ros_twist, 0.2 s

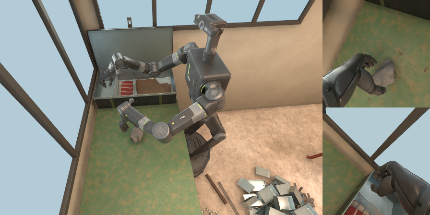R 630 -210 1064, 7 1 -100, 99 14 7, 17, tips 15 31 124, 21 63 125, 4 63 125, -13 63 122, -27 65 110. L 486 76 901, -46 23 -86, -77 38 52, 80, tips 15 1 124, 21 -94 125, 4 -94 125, -12 -95 122, -28 -94 107. Base. Camera 392 777 1933, -10 -63 -77, -99 16 0

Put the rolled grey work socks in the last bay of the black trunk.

right_twist: {linear: {x: 0.000, y: 0.000, z: 0.000}, angular: {x: 0.00, y: 0.00, z: 0.00}}
right_gripper: {position: 0.017}
right_thumb: {thumb_x: 0.000, thumb_y: 0.000, thumb_z: 0.000}
right_index: {index_x: 0.000, index_y: 0.000, index_z: 0.000}
right_middle: {middle_x: 0.000, middle_y: 0.000, middle_z: 0.000}
right_ring: {ring_x: 0.000, ring_y: 0.000, ring_z: 0.000}
right_little: {little_x: 0.000, little_y: 0.000, little_z: 0.000}
left_twist: {linear: {x: -0.033, y: 0.015, z: 0.041}, angular: {x: -0.28, y: -0.61, z: 0.01}}
left_gripper: {position: 0.080}
left_thumb: {thumb_x: 0.000, thumb_y: 0.000, thumb_z: 0.000}
left_index: {index_x: 0.000, index_y: 0.000, index_z: 0.000}
left_middle: {middle_x: 0.000, middle_y: 0.000, middle_z: 0.000}
left_ring: {ring_x: 0.000, ring_y: 0.000, ring_z: 0.000}
left_little: {little_x: 0.000, little_y: 0.000, little_z: 0.000}
cmd_vel: {linear: {x: 0.000, y: 0.000}, angular: {z: 0.00}}
